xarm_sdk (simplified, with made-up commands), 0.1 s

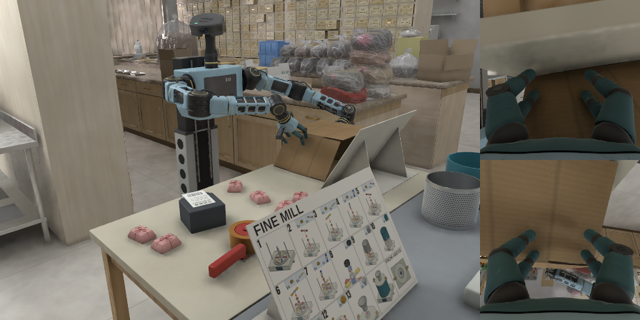R 487 107 934, -7 63 -78, -98 -18 -6, 70, tips 19 -43 131, 19 43 131, -19 43 131, -19 -43 131. L 481 379 840, 8 -81 -59, 99 -1 16, 70, tips 19 43 131, 19 -43 131, -19 -43 131, -19 43 131. Base. Camera 1522 -1144 1396, -71 63 -33, 67 74 -3
right.set_servo_cartesian([486.6, 106.6, 934.1, -175.5, 38.8, -76.8])
right.set_gripper_position(530)
right.move_thumb(18.5, -43.0, 131.2)
right.move_index(18.6, 42.8, 131.4)
right.move_middle(-18.6, 42.5, 131.5)
right.move_ring(-18.6, -42.8, 131.1)
left.set_servo_cartesian([481.1, 379.2, 840.2, 164.8, 52.6, 76.9])
left.set_gripper_position(533)
left.move_thumb(18.8, 42.9, 130.8)
left.move_index(18.6, -43.4, 131.3)
left.move_middle(-18.6, -42.7, 131.2)
left.move_ring(-18.6, 43.2, 130.9)
base.move(0.0, 0.0, 0.0)

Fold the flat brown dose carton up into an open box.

right.set_servo_cartesian([495.7, 82.7, 933.7, -155.1, 39.6, -55.7])
right.set_gripper_position(527)
right.move_thumb(18.6, -43.5, 131.2)
right.move_index(18.6, 42.5, 131.4)
right.move_middle(-18.6, 42.5, 131.4)
right.move_ring(-18.6, -43.6, 130.9)
left.set_servo_cartesian([485.5, 385.6, 858.5, 143.8, 50.3, 64.5])
left.move_thumb(18.8, 43.5, 130.9)
left.move_index(18.6, -42.7, 131.4)
left.move_ring(-18.6, 43.5, 131.0)
